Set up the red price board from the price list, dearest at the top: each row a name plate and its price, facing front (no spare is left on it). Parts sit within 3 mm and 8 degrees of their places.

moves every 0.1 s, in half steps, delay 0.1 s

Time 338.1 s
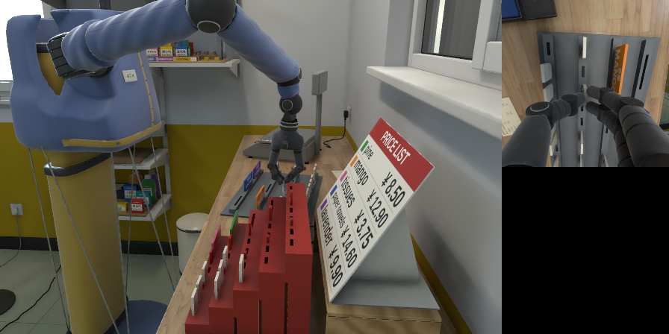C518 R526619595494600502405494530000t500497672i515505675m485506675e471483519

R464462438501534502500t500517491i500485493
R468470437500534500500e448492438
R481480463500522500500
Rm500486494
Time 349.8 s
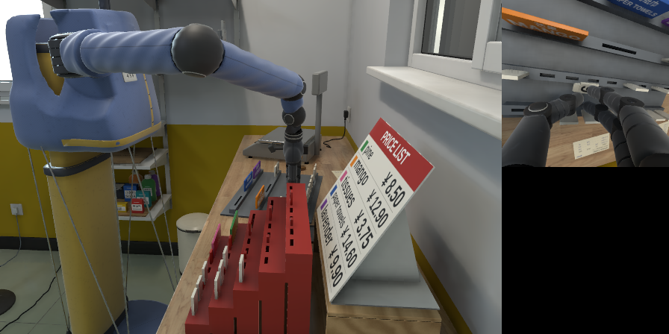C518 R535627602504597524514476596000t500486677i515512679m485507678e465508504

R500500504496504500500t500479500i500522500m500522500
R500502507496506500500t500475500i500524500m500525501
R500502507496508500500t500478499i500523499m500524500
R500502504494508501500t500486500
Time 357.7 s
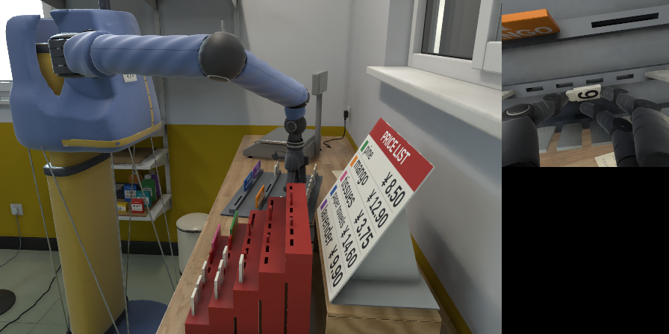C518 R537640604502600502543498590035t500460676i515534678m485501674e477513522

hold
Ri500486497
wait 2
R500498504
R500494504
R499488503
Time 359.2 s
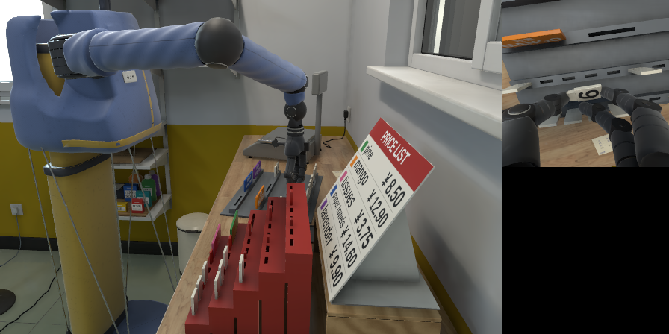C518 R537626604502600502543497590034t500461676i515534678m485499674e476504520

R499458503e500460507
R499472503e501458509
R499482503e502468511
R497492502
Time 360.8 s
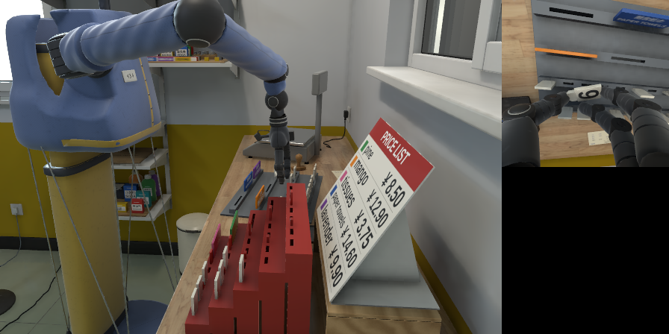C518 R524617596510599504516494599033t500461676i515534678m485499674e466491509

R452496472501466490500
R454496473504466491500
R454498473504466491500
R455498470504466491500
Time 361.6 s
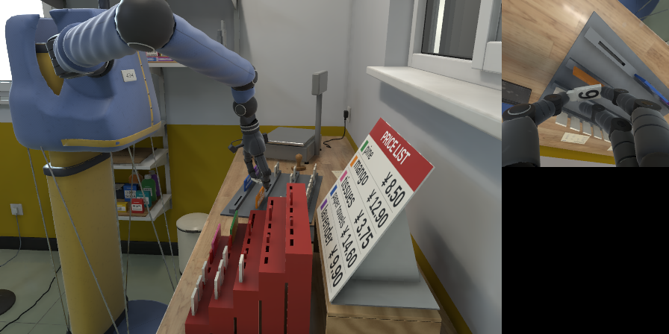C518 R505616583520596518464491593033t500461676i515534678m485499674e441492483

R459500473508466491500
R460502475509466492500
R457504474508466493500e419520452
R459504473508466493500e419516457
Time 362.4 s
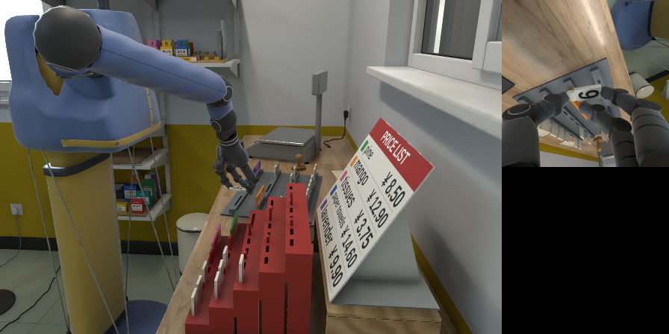C518 R487619571515591540421487560033t500461676i515534678m485499674e408501463

R457510474511466496500
R456512472511466496500
R453514471511466498500e457506486
R451518471509466499500e466506490
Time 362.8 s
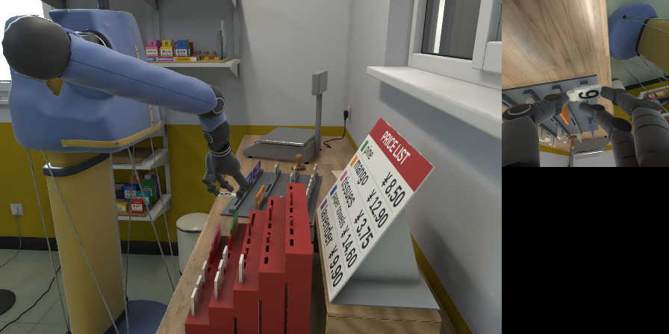C518 R477622565506587550408486537033t500461676i515534678m485499674e396505459

R452518470509466499500e472508491
R450522469510468501500e473520493
R451524471510470501500e473534493
R455530475505480501500
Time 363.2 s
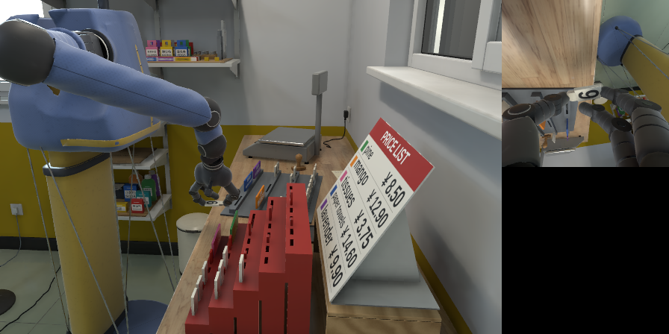C518 R466626558494583556402484512033t500461676i515534678m485499674e389507457

R461530481503490501500
R475528489
R488524495500498500500
R496514500498498501500
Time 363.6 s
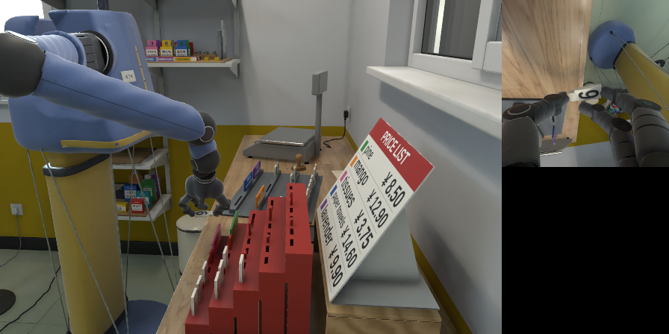C518 R459633554489581558401484505033t500461676i515534678m485499674e384512455

R499506503
R499502503
hold
hold
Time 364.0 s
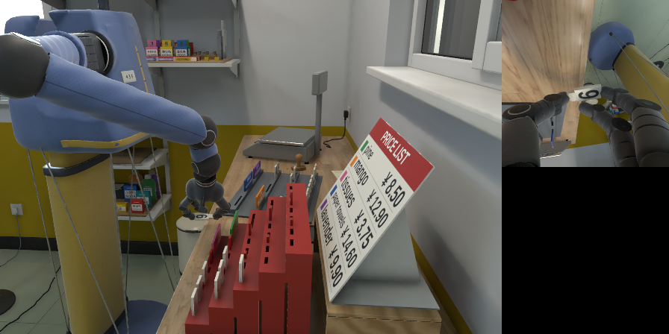C518 R459635554488581557401483504033t500461676i515534678m485499674e386513456

hold
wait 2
R500496504
hold
hold
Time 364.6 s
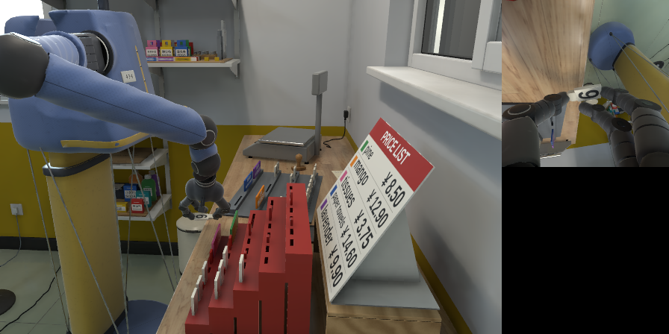C518 R459635554488581557401483504033t500461676i515534678m485499674e386513456

hold
R499500503500500496500
R499504503500500493500
R498506501499500491500
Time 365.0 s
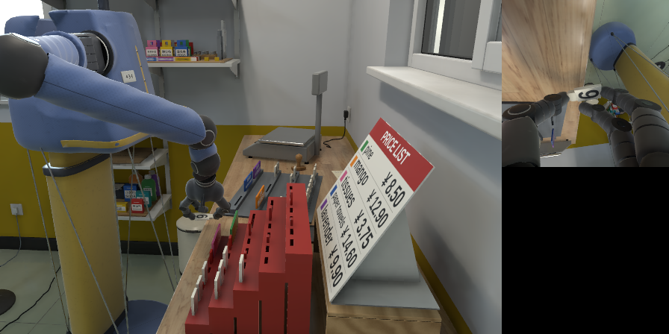C518 R460635554490581557401485504033t500461676i515534678m485499674e385513456

R500506500498500489500
R503506501499500487500
R503506501499502487500
R498508501498502489500
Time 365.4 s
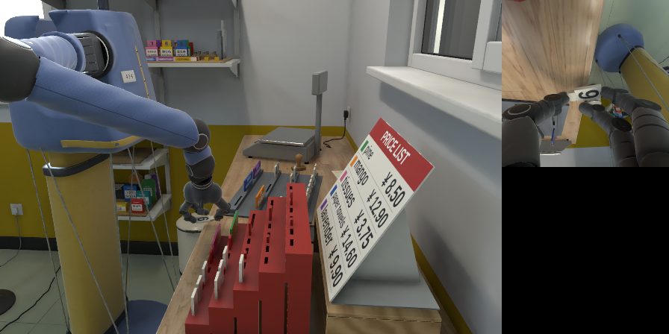C518 R460637554497582557400493504033t500461676i515534678m485499674e381514455

R498510501499500491500
R499510503i500483495
R499508503
R499504503
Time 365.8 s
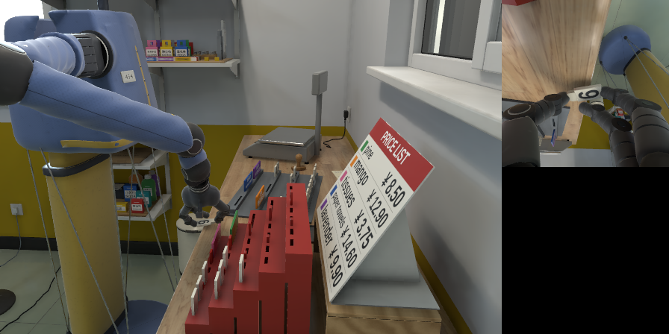C518 R460640554501582557400498504033t500461676i515534678m485499674e378516454

hold
hold
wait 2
R499498503
R499502503499500503500
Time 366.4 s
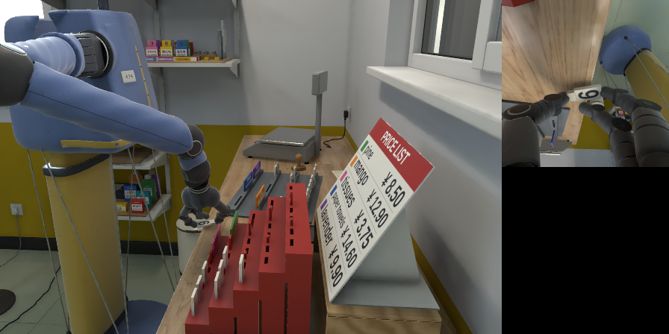C518 R460640554501582557400498504033t500461676i515534678m485499674e378516454

R499504503
R499504503
R498502501
R498502501
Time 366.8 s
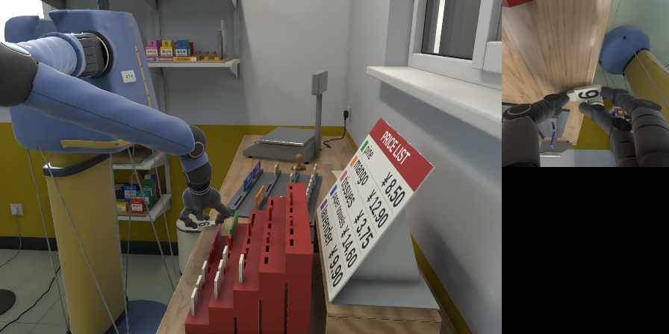C518 R461642554500583556400497504033t500461676i515534678m485499674e380516455

R499502503
R499498503
hold
hold
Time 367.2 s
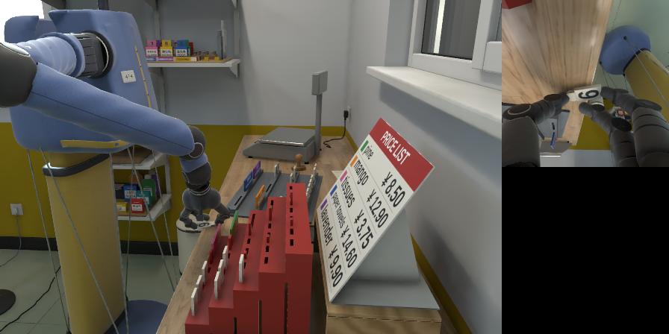C518 R461642554500583556400497504033t500461676i515534678m485499674e380517455

hold
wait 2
R495498503
R492496502
hold
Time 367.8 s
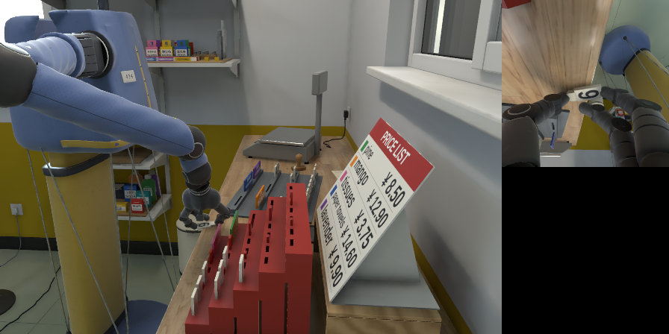C518 R460642554500583556400497504033t500461676i515534678m485499674e380517455

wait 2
Rt500505499i500491498
R499498503t500499500i500499500
Rt500499500i500501500m500502500
Rt500498500i500503500m500503500
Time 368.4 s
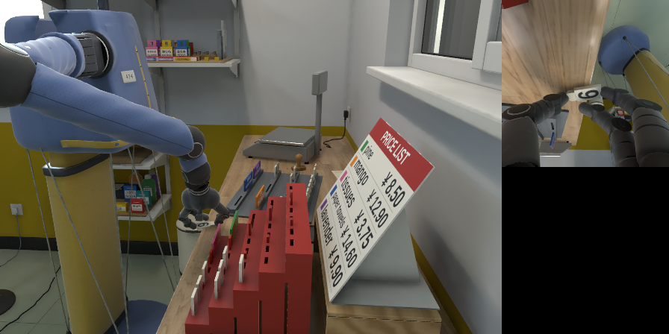C518 R460642554500583556400497504035t500459676i515535678m485499674e379517454

Rt500497500i500504500m500505500
Rt500492500i500508500m500514502
Rt500484500i500515500m500533504
Ri500510500m500540504
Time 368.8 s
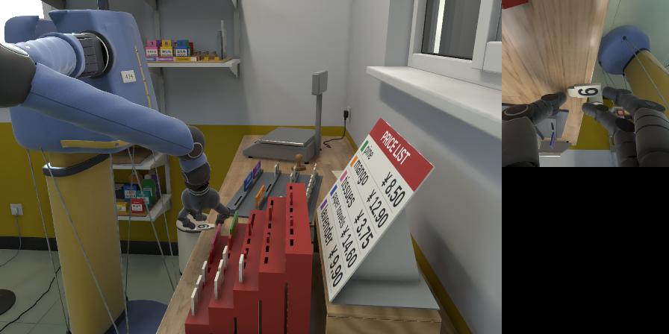C518 R460642554500583556400497504049t500454676i515541678m485508675e379517454

Ri500504499m500532502
Rt500499501i500499500m500519501
Rt500503500m500508500
Rt500505500
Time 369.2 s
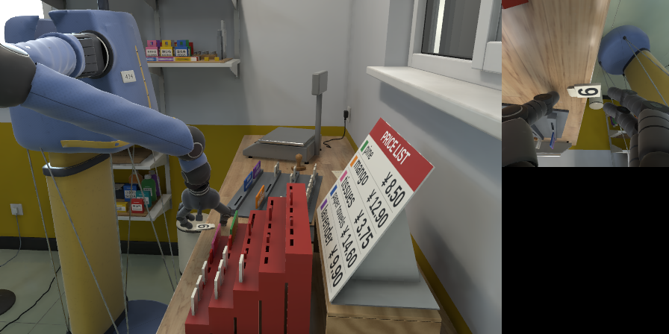C518 R460642554500583556400497504081t500443677i515548678m485545678e379517454

Rt500505500
Rt500505500m500501500
Rt500504500
Rt500504500
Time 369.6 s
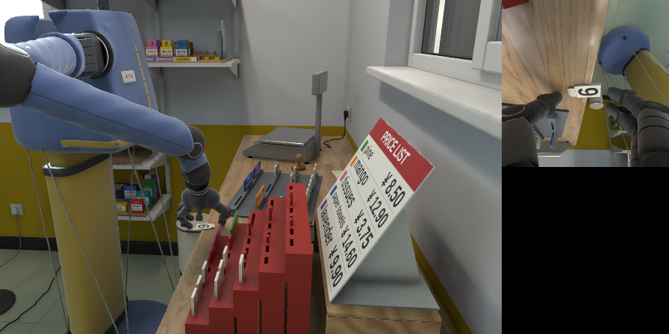C518 R460642554500583556400497504076t500449676i515547678m485547678e379517454

R498496504
R498494504
R499488503
R499482503t500499500
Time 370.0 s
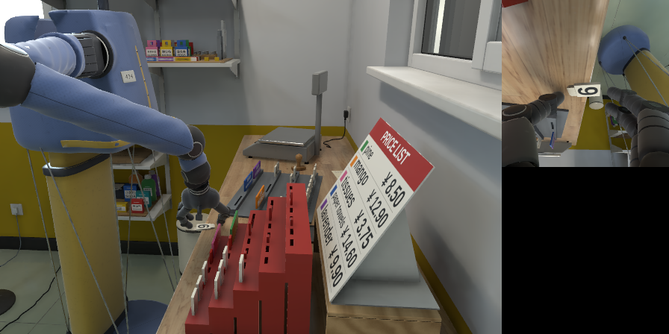C518 R460641554500583556400497504073t500451677i515547678m485547678e379517454

R499474503
R499468503
R498464501
R498466501
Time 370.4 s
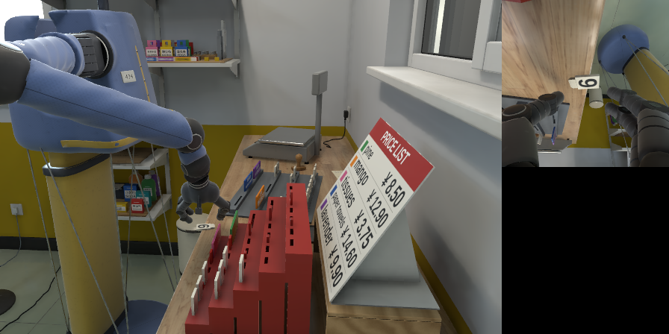C518 R460636554500583556400497504074t500451677i515547678m485547678e377515454

R499472503
R499480503
R499488503
hold
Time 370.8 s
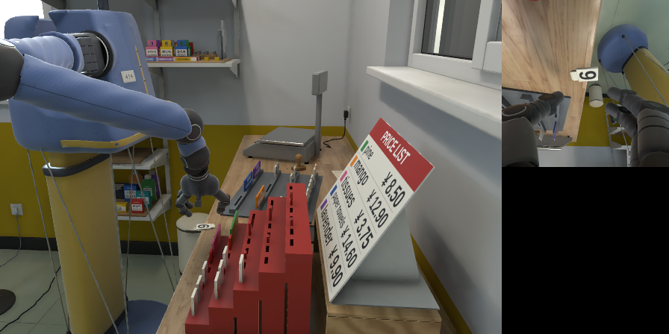C518 R460631554500583556400497504074t500451677i515547678m485547678e375514454

R498496504
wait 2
R497496502500504500500t500508500i500492500m500492500
R494496501502506499500t500512500i500488500m500488500
R489496502503512498500t500512500i500488500m500488500
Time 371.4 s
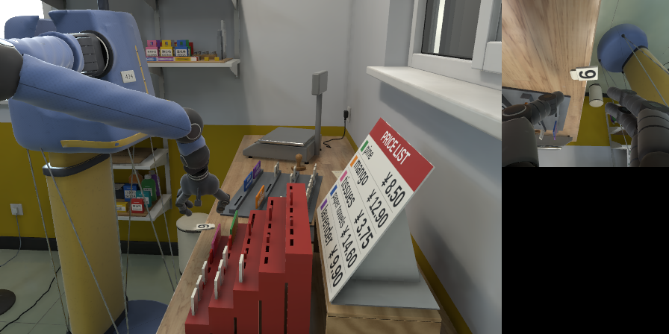C518 R460631554500583556400497505072t500452677i515546678m485546678e374514454

R487496501504516500500t500512500i500488500m500488500
R483494498506522499500t500512500i500487500m500488500
R478494499509528499500t500505500i500497500m500497500
R476494498512532500500t500507498i500494498m500494498
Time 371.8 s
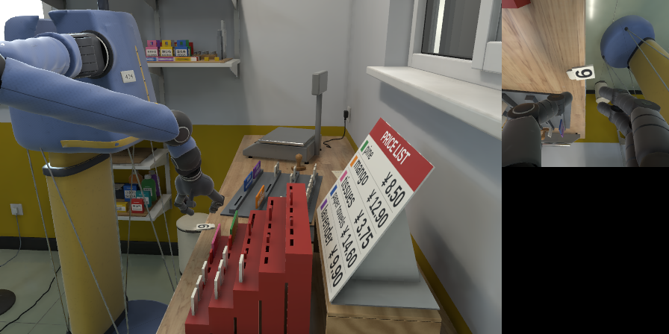C518 R457630553508581559401497517040t500468677i515531678m485531678e364516453

R476494498513534502500t500503500i500496500m500496500
R477494500514534501500t500507499i500494499m500495499
R477496500515534503500t500515495i500488497m500489497
R478496499516534504500t500501500i500498500m500499500
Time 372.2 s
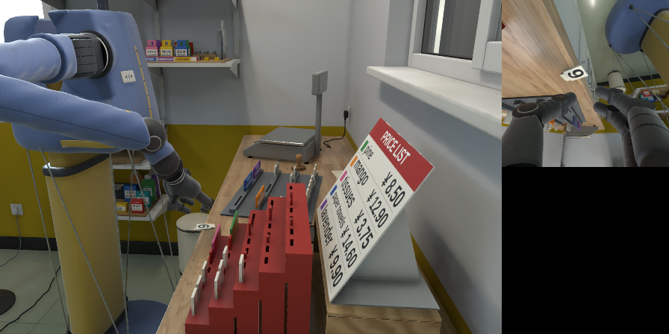C518 R453629552522575562408494540028t500474676i515525678m485525678e346519453

R478496499516534504500t500507498i500493499m500493499
R479496500516532504500t500493503i500505502m500504502
R479498500518532503500
R483500498518532503500
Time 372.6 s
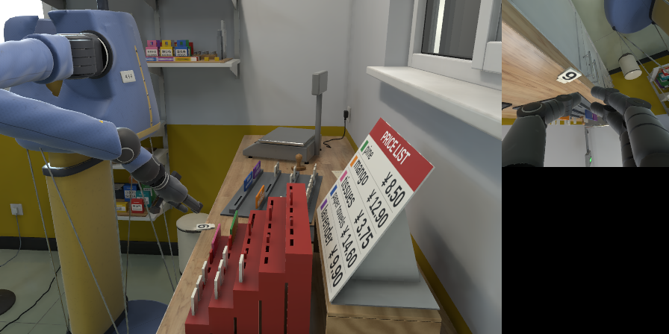C518 R449629552535569564422484560015t500481674i515519677m485520677e331520455

R481502499519530505500
R482502501522530506500
R485504502522530506500
R485506502521530504500
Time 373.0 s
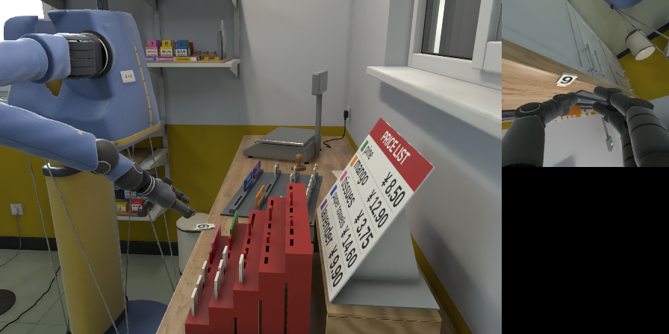C518 R445629551547561563438472573026t500476676i515523678m485524678e319520457

R487506501521530504500
R487508501522530506500e482494506
R487510501522528506500e489490502
R487510501524528505500e500492500
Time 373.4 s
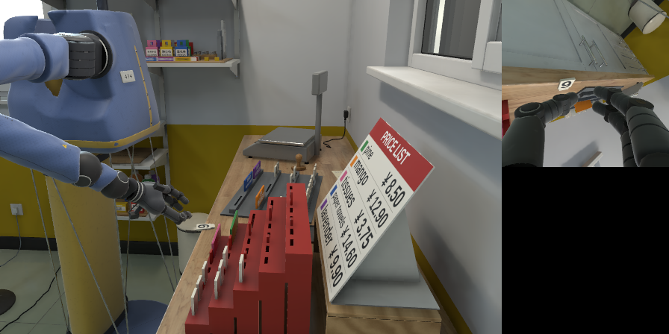C518 R443631551558554561457457579026t500475676i515524678m485524678e314519459

R489510502525528504500e507494496
R490512503525526504500e513500495
R490512503525526504500e518504492
R490512503525526504500e524508493
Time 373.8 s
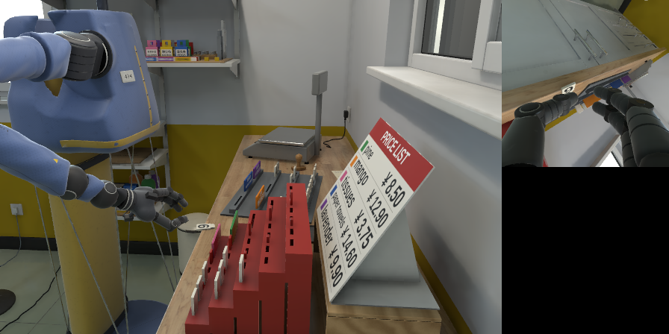C518 R441634551568546557475441577026t500475676i515524678m485524678e316518458

R488514503525526504500
R490512503527526503500
R490512503529526502500
R492512502528524500500
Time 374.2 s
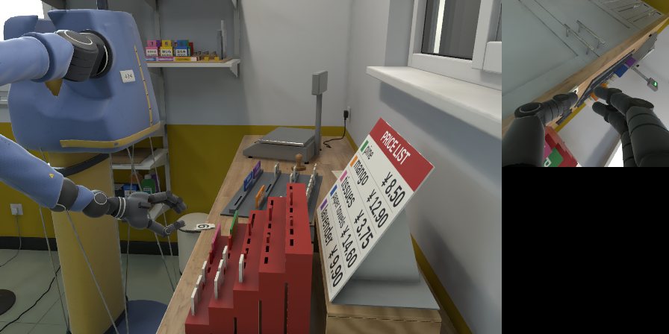C518 R439637551578536551493424565026t500475676i515524678m485524678e323523457

R495512503528524500500e537540497
R496512505530522499500e537548497
R493514504534524499500e540556498
R496514505533526497500e544566500
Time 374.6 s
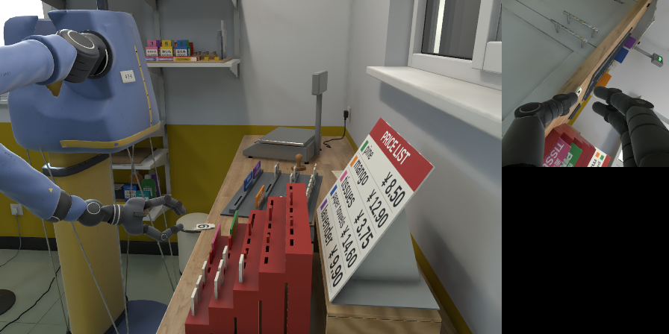C518 R438640550585528545501414552026t500475676i515524678m485524678e329529456

R499514505530524496500e539568503
R501512506530522496500e532570507
R505512504531522494500
R507510505531522494500
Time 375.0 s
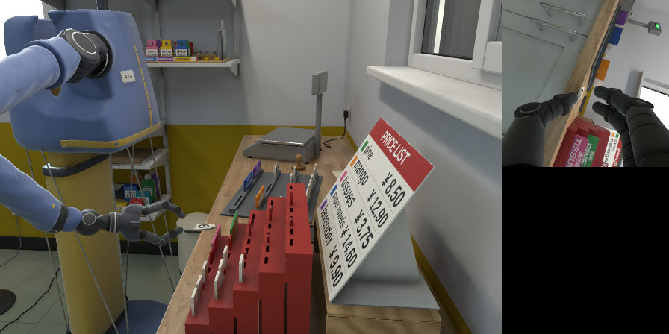C518 R438643551593516534507404526026t500475676i515524678m485524678e339547457

R510510506530520492500e527580519
R513510506525520490500e515586526
R516508507518520487500e508588530
R514508508511520487500e500584532
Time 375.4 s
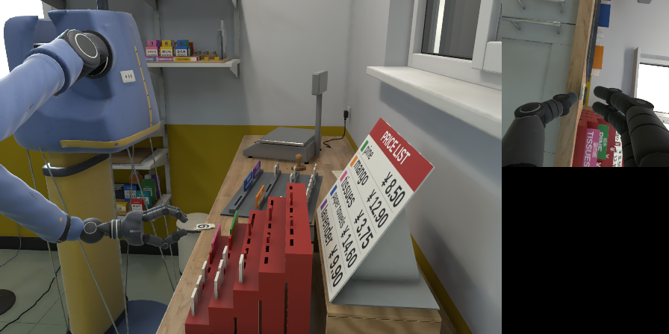C518 R441645551597506525504400506026t500475676i515524678m485524678e342559460

R513506506505518485500e495574531
R510504506503514489500e492558526
R507502505500510493500e492538518
R505500504500506496500e491522512
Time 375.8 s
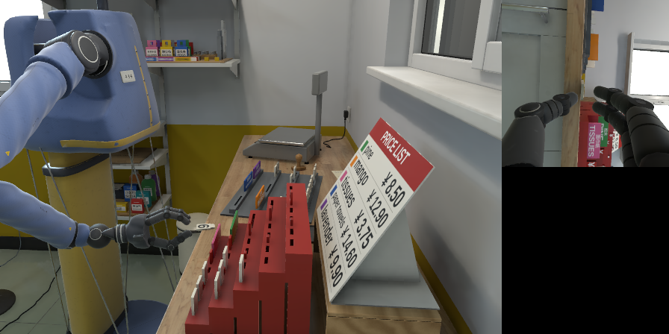C518 R443646551599495513495400500026t500475676i515524678m485524678e342575466

hold
R501498502499502498500
hold
hold
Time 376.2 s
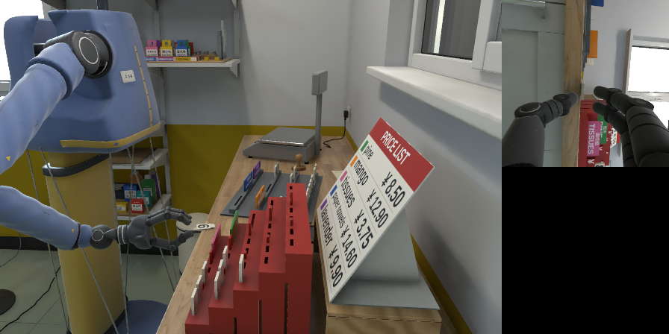C518 R444646551599493510493400501026t500475676i515524678m485524678e341578468

hold
R500498504e491500501
R506500506497500499500e488502503
R510500506e489502502
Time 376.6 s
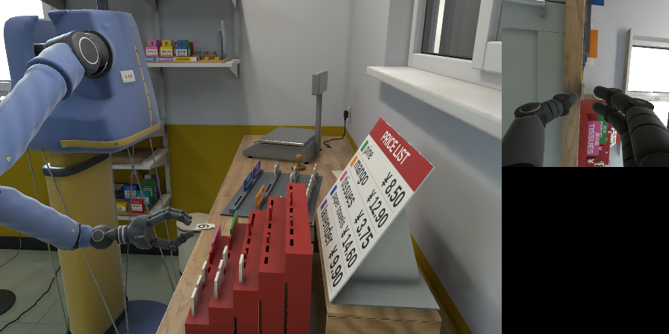C518 R445647552599493510493400501026t500475676i515524678m485524678e340578469

R510500506e491500501
R509498504e489500502
R509498504e489500502
R509500504e489500502
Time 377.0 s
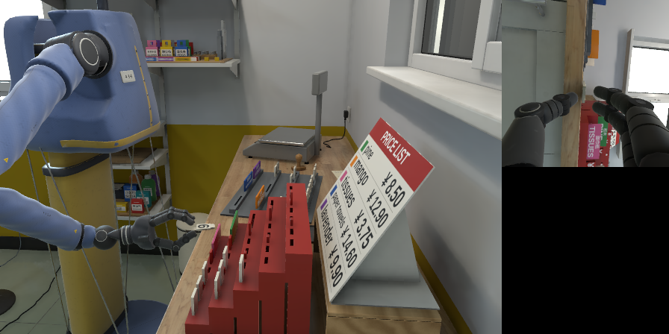C518 R447647552599493510492400502026t500475676i515524678m485524678e338580469

R509498504e489500502
R509496504e489500502
R509498504e489500502
R511496503e489500502
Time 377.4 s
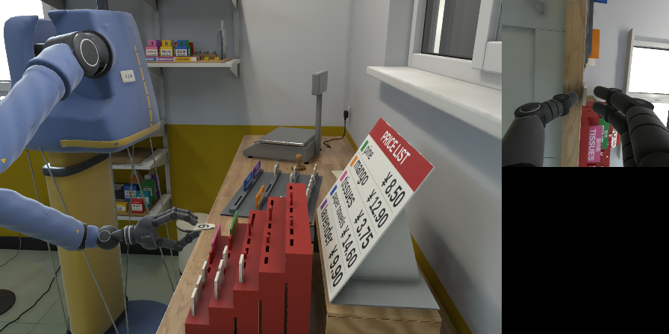C518 R449647553599493510493400502026t500475676i515524678m485524678e336581470

R509496504e489500502
R509498504e489500502
R499498503e499498498
hold
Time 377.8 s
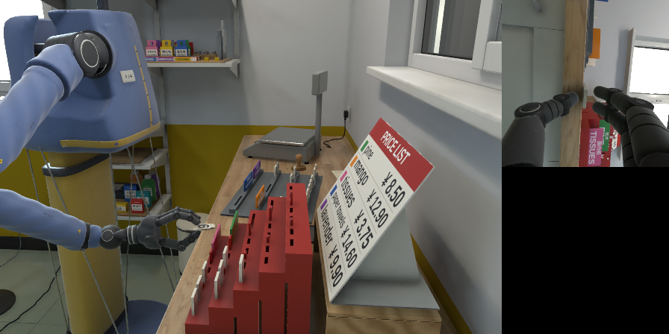C518 R451647553599493510493400502025t500476676i515524678m485524678e334581471

hold
R498496501
Rt500499501
hold
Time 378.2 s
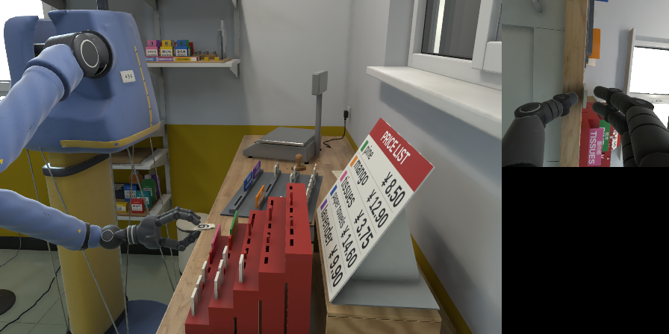C518 R451647553599493510493400502026t500476676i515524678m485524678e335581471

hold
R499496503499500503500
R499496503498500508500t500499500
R501494502497500515500
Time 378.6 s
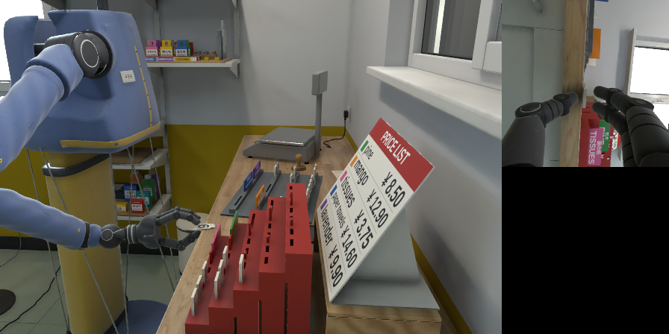C518 R451647553599495510494400502026t500475677i515524678m485524678e335581471

R504492502498500524500
R505490504496500530500
R505492504496500533500
R504494502497500532500
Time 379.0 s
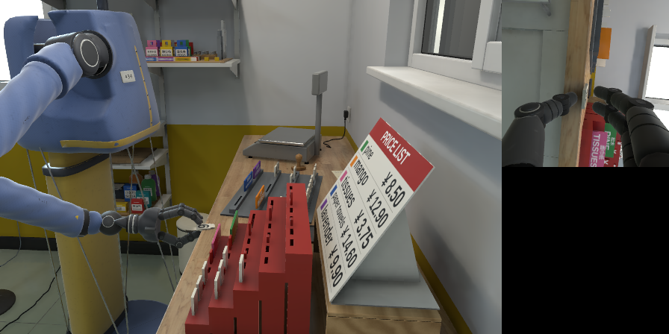C518 R452647553599513509513401504027t500474677i515524678m485524678e334572467

R505494504498500529500
R502494503499500522500
hold
hold
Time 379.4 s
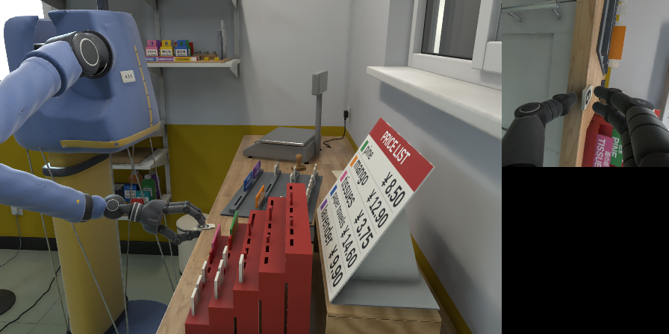C518 R453646553595531508530405505027t500474677i515524678m485524678e334564463

Rt500501500i500499500
Rt500505500i500495500m500496500
hold
Rt500505500i500495500m500496500
Rt500505500i500495500m500496500
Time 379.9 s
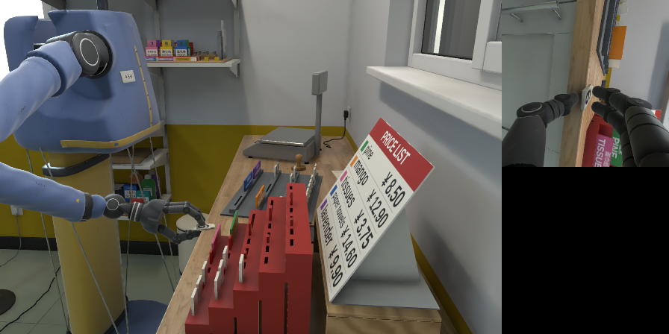C518 R453646553595531508531405505020t500478677i515520678m485521678e334563463

Rt500505500i500495500m500496500
Rt500505500i500495500m500496500
Rt500505500i500495500m500496500
Rt500505500i500495500m500496500
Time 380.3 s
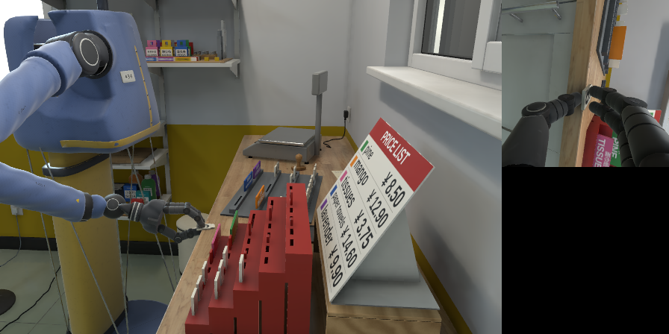C518 R453646553595531509531405505010t500484677i515515678m485517678e334563463

Rt500505500i500495500m500496500
Rt500501499i500499499m500500501
Rt500506497i500496498m500497499
Rt500510495i500492496m500494497
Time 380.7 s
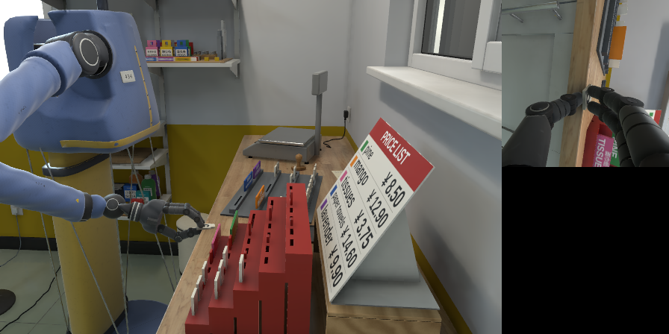C518 R453646553595531509531405505005t500486677i515513679m485515679e334563463

Rt500512495i500490496m500491496
hold
Ri500490496
hold
